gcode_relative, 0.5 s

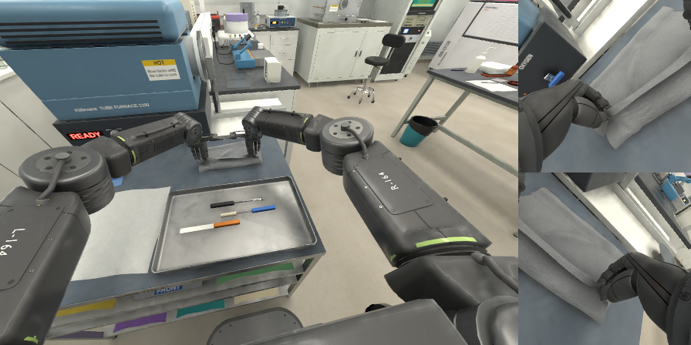R 695 -87 34, -16 0 -99, 99 0 -16, 0, tips 13 37 102, 17 48 105, 3 46 104, -11 43 102, -23 45 92. L 696 100 34, -17 0 -99, -99 1 17, 0, tips 12 -41 102, 18 -49 106, 3 -47 106, -11 -40 102, -23 -42 92. Base. Camera 134 -15 508, 68 -13 -72, -19 -98 0

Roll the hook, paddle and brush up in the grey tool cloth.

T1 G91 G1 X7.2 Y0.0 Z-3.1 A0.1 B0.7 C0.0 S0.0
T2 G91 G1 X6.2 Y-0.1 Z-2.5 A0.0 B0.2 C0.0 S0.0
